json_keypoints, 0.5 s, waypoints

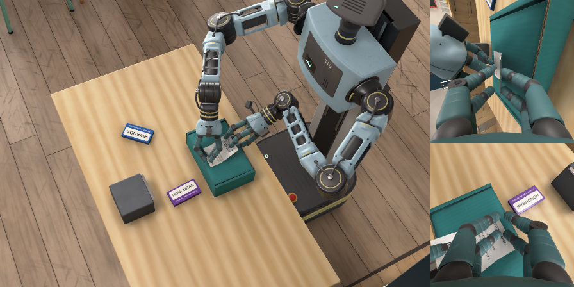R 565 67 102, 28 55 -79, 89 -45 0, 4, tips 19 -10 131, 19 10 131, -19 9 131, -19 -9 131. L 466 59 111, 85 -1 -53, -53 1 -85, 10, tips 18 4 131, 19 -22 132, -19 -22 131, -19 4 131. Base. Camera 947 764 1567, -25 -43 -87, -89 45 4
{"right": {"points": [531.2, 1.2, 195.9, 554.6, 72.5, 101.5, 575.5, 61.8, 101.6], "thumb": [18.5, -9.7, 131.1], "index": [18.6, 10.0, 130.9], "middle": [-18.6, 9.0, 131.2], "ring": [-18.6, -9.3, 131.2]}, "left": {"points": [364.0, 59.8, 174.6, 458.0, 58.8, 98.4, 474.0, 58.7, 124.1], "thumb": [18.3, 4.0, 131.1], "index": [18.6, -22.5, 131.6], "middle": [-18.6, -21.5, 131.0], "ring": [-18.6, 4.2, 130.8]}, "base": [0.0, 0.0, 0.000]}

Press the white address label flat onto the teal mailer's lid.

{"right": {"points": [531.5, 1.2, 189.2, 554.1, 72.8, 94.9, 574.8, 62.4, 94.8], "thumb": [18.5, -9.3, 130.4], "index": [18.6, 9.7, 130.9], "middle": [-18.6, 11.6, 132.0], "ring": [-18.6, -12.1, 132.3]}, "left": {"points": [351.2, 60.0, 171.6, 445.3, 58.8, 95.7, 460.9, 58.7, 120.7], "thumb": [18.2, 4.0, 130.2], "index": [18.6, -22.4, 131.3], "middle": [-18.6, -20.9, 130.8], "ring": [-18.6, 3.3, 130.5]}, "base": [-0.3, -0.1, 0.001]}
